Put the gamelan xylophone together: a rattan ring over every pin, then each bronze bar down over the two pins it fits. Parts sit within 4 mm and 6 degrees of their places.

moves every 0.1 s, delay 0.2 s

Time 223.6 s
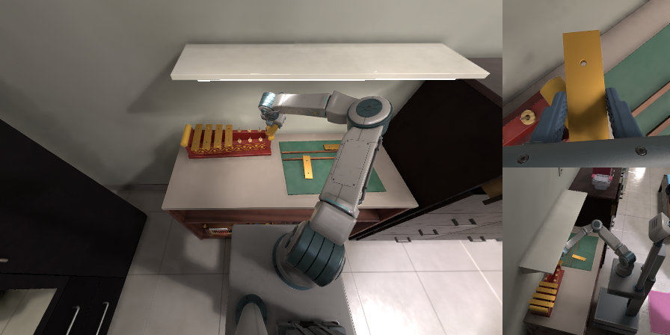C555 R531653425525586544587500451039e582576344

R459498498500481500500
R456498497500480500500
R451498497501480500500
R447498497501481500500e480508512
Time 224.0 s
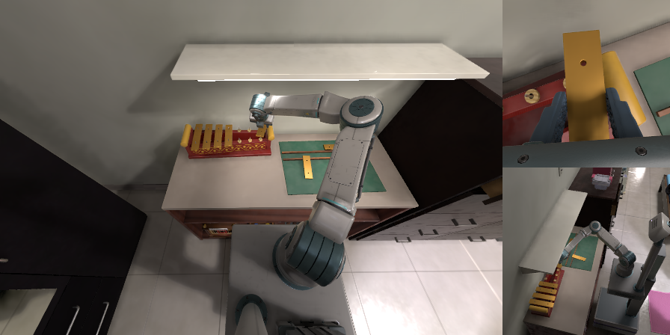C555 R514653424511587548597500478039e578578347

R445500497500485500500
R448504497500490500500
R462510497500495500500
R478512498
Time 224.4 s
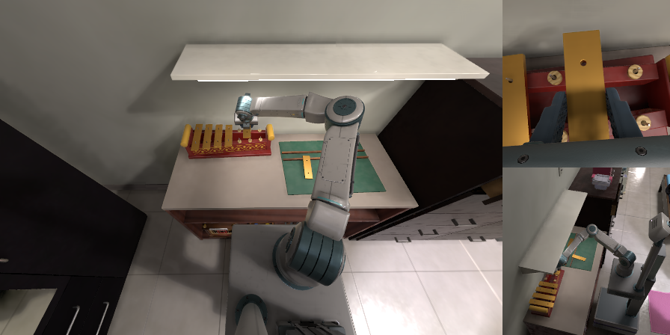C555 R492654423499587550600500503039e569581352

R492508499
hold
hold
hold
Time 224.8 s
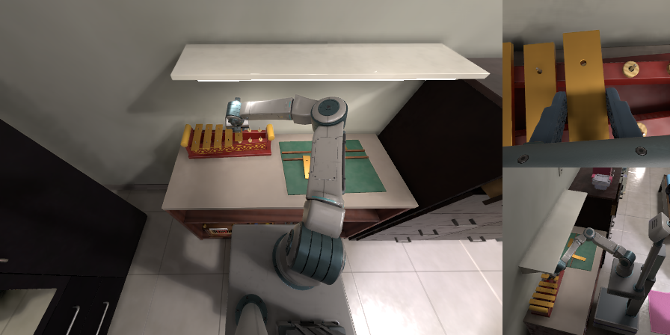C555 R483659422498587550600500505039e561584355

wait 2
R501497499
hold
R501497499
hold
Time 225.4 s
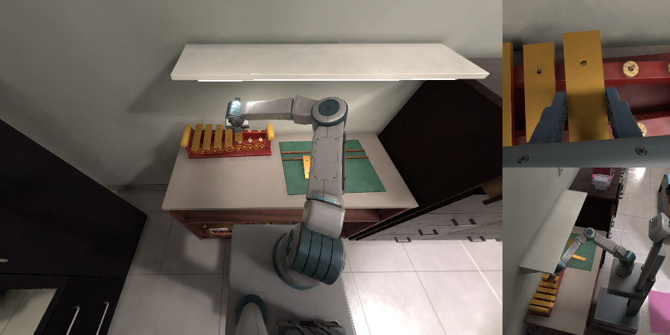C555 R483659422498587550600500505039e561584355

hold
R500502499501500500500
R500506500
R500509500501499500500
R501508500
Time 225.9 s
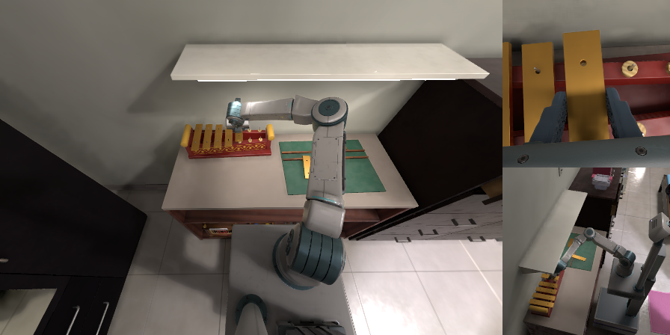C555 R483660422498587550600500505039e561584355

R501508499e502509502
R500508499e501509502
R500509499e500507502
R500507499e500504501
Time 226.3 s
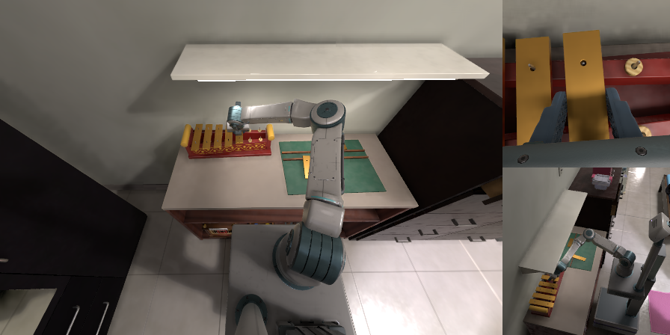C555 R483664422497586550600500506039e561587356

R501504499e499502501
hold
hold
hold
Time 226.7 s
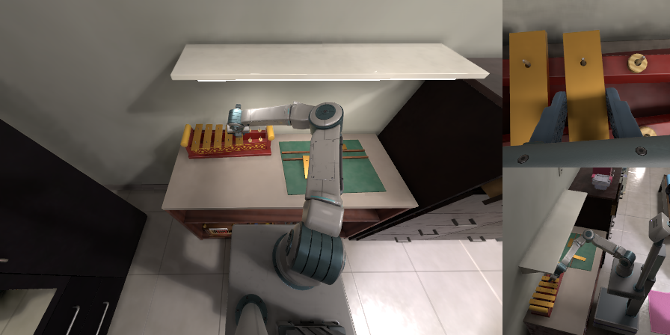C555 R483667422497586550600500506039e561589357

R500498499
hold
hold
hold
hold
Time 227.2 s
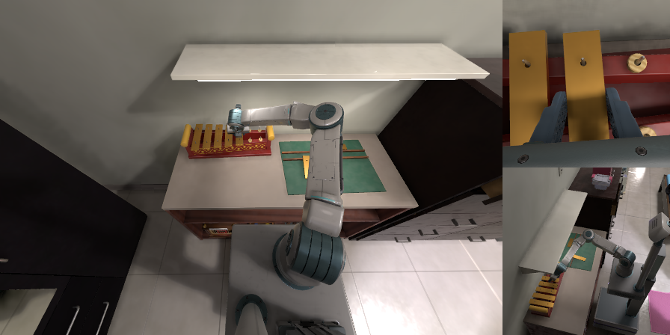C555 R483667422497586550600500506039e561589357

hold
hold
hold
R500499500500500500510
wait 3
R501498500
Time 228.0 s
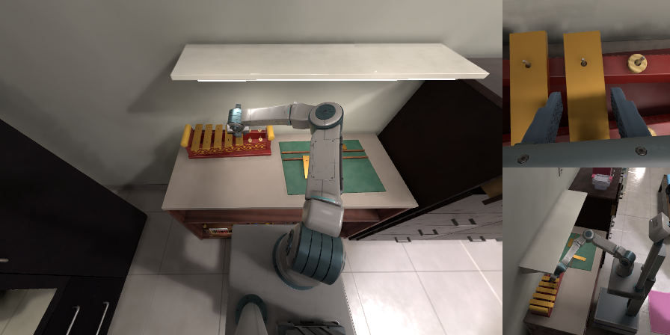C555 R483667422497587550600500506049e561589357

R501490500
R503479499
R512470494
R524469487
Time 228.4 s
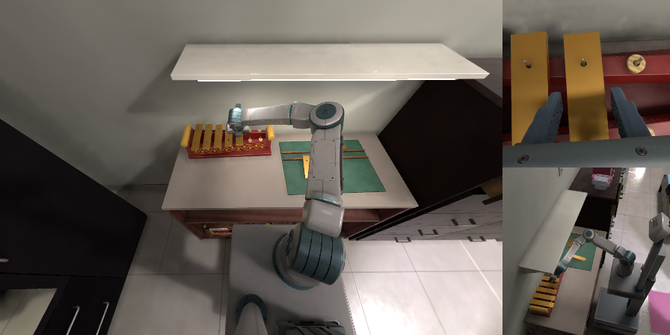C555 R483666422497586550600500506049e561588357

R536478481501501501500e536481481
R544490478e542486478
R547498476501502500500e542488476
R547500475e540489474
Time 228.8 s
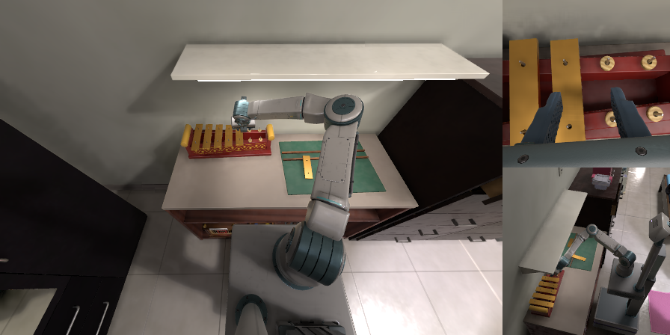C555 R493654418497586551600500505049e571579351

R547500475501502500500e539490471
R548500476501502500500e538490468
R548500476501502500500e536492467
R547500476501502500504e534493465
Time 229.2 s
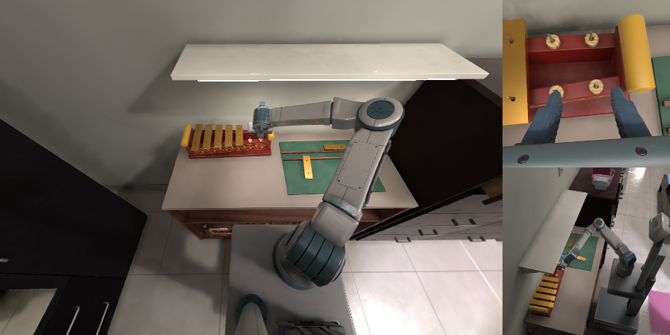C555 R513653408498585553600500503049e588574340

R547501476502503500500e533493462
R547503476e531495460
R547506476501502499500e530499460
R547510477501502499500e528503460
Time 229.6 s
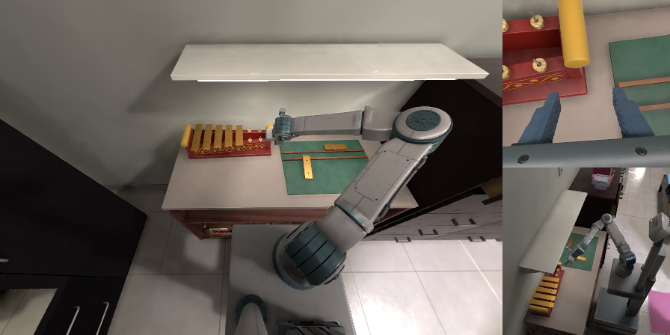C555 R530653399500584554600500500053e604571325

R546515477502503500500e527507460
R544519477e525511461
R542522478501502500500e524515463
R541525479e521518464
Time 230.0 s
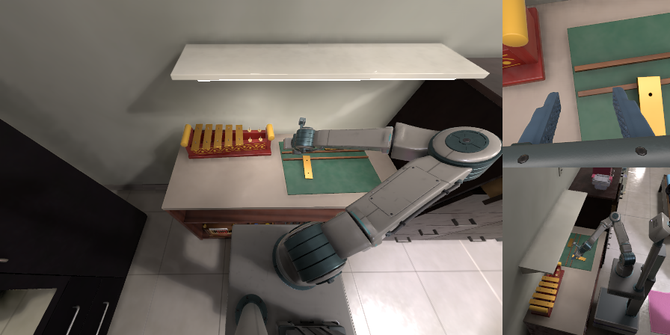C555 R553657388502582557600500496053e616572307

R539528481501502500500
R534528483
R522526488
R512520494
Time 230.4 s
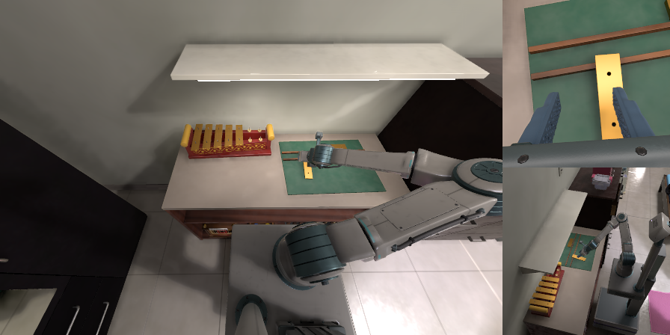C555 R570668379503581558600500494053e626579292

R504511498
hold
R500500500
hold
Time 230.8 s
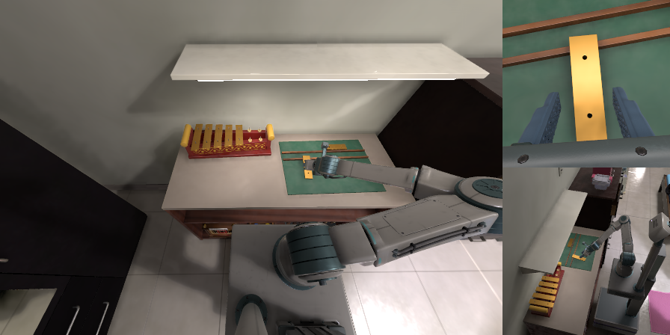C555 R577676376503581558600501493053e629586287

hold
hold
R499500500
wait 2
R500501502
R501504508
R501508515
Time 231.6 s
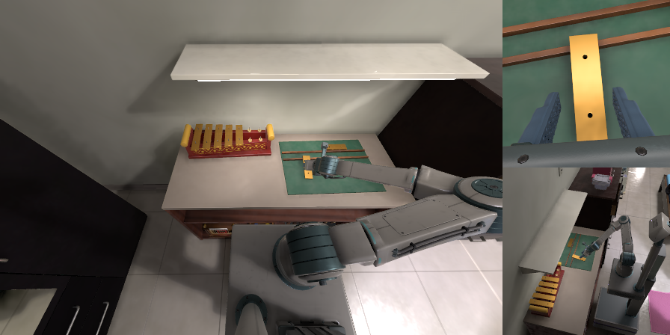C555 R577676376504581558600500493053e629586287

R502513517
R501517515499500500500
R501517509
R500515503e502517505
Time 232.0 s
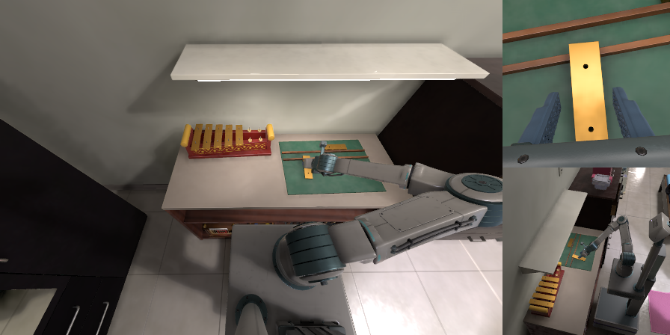C555 R577680381503581558600500493053e629589292

R501513500
R501511500
R500507500
hold
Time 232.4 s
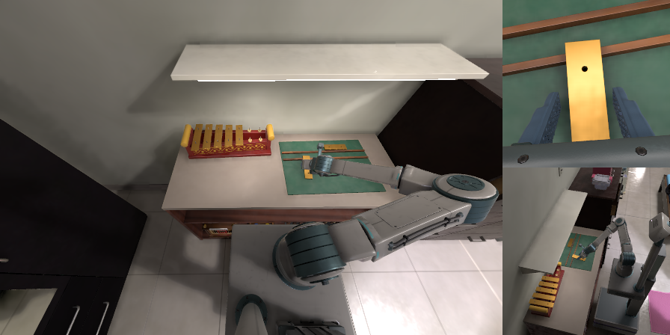C555 R577687383504582558600500493053e629596295

hold
hold
R500500500500499500478
hold
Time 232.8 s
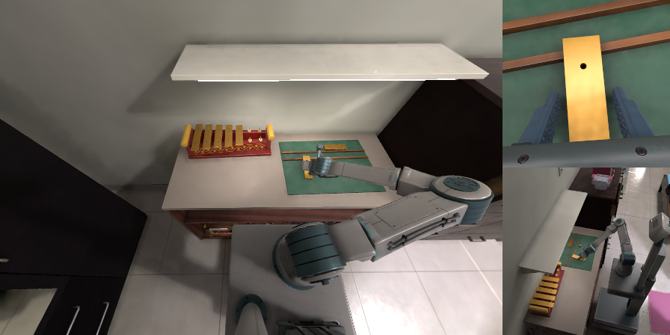C555 R577688383504582558600500493053e630597295

hold
hold
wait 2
R500489500
R499476500
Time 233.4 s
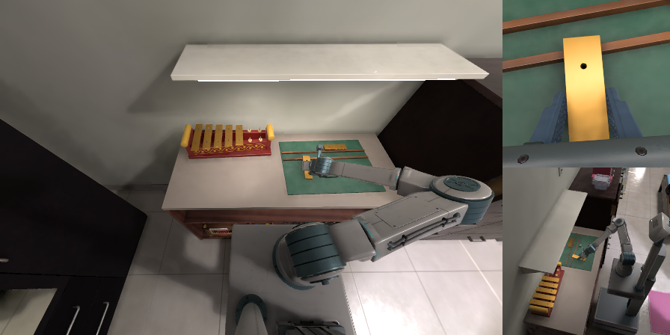C555 R577688383503582558600500494039e630597295

R494461503e493466498
R488452505e489461500
R479453511500499500500
R469459516
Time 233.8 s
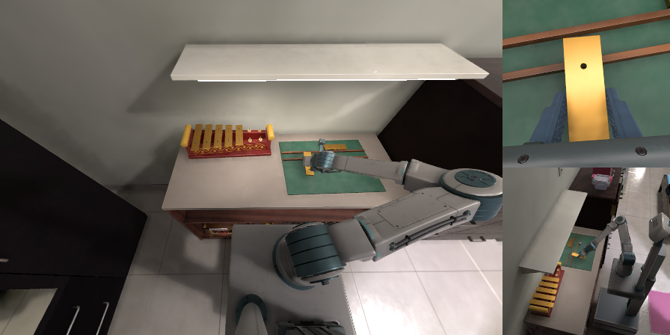C555 R576678384503582557600501494039e628589294

R462467520499498500500
R459472521499498500500e478483532
R457475522499498500500e477489534
R456478522499497500500
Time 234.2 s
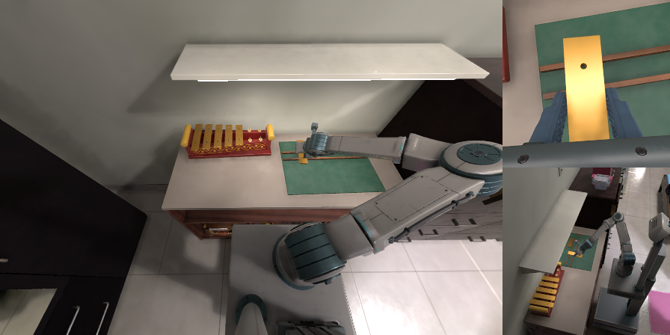C555 R563662391502583556600500496039e620574302

R455482523499497500500
R455485523499497500500e472497536
R454491523499498500500e471503538
R454495523499498500500e468506538
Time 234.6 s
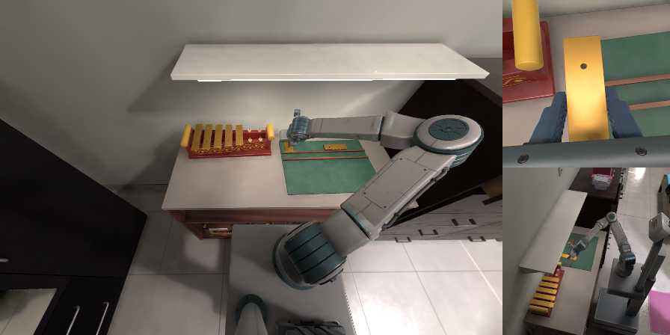C555 R544654400500584554600500500039e609570317

R453497524499497500500e467507536
R453497523499497500500e465508534
R453497523499498500500
R454498523
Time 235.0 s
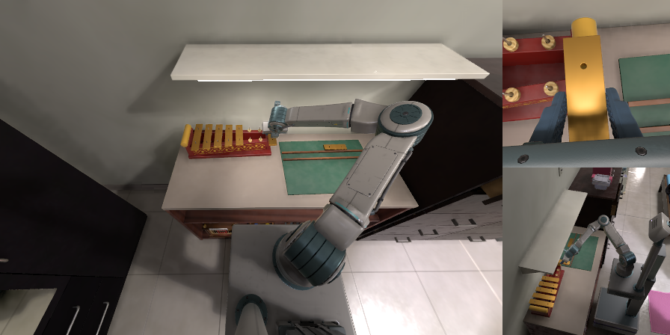C555 R524653410499586551600500503039e596572333

R455501523500499500500
R459505521500499501500e465516525
R471509514
R484511507
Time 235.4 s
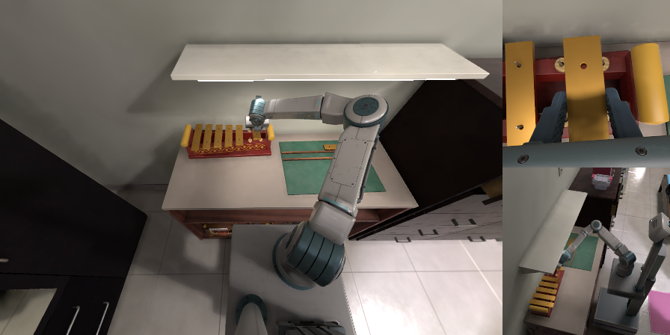C555 R504654420498587550600499505039e579576345

R495506502
R499501500
hold
hold
